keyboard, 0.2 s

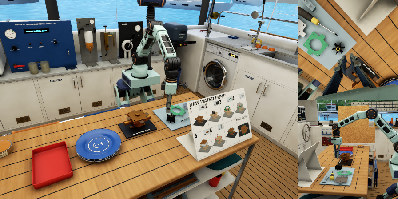R 142 620 970, 1 100 -1, -4 -1 -100, 16. Base. Camera 745, 2 50 87, 100 -5 0

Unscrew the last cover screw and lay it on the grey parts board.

> a32 r5 s12 e23
